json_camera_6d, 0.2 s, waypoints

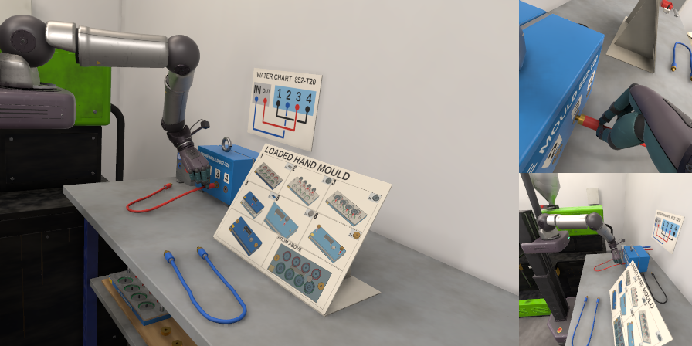R -184 39 1398, 13 86 49, 58 33 -74, 0, tips 13 35 125, 17 54 126, 6 44 65, -10 42 58, -21 41 52. Base. Camera 464, 11 -96 -24
{"arm": {"position": [-0.184, 0.039, 1.398], "rotation": [0.802, -0.380, 0.461, 0.583, 0.330, -0.742], "gripper": 0.000, "thumb": [0.013, 0.035, 0.125], "index": [0.017, 0.054, 0.126], "middle": [0.006, 0.044, 0.065], "ring": [-0.010, 0.042, 0.058], "little": [-0.021, 0.041, 0.052]}, "base": [0.000, 0.000, 0.000]}

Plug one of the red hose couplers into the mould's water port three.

{"arm": {"position": [-0.182, 0.038, 1.400], "rotation": [0.803, -0.383, 0.457, 0.582, 0.332, -0.742], "gripper": 0.000, "thumb": [0.018, 0.064, 0.113], "index": [0.022, 0.024, 0.112], "middle": [0.006, 0.044, 0.064], "ring": [-0.010, 0.042, 0.058], "little": [-0.021, 0.042, 0.051]}, "base": [0.000, -0.001, 0.000]}
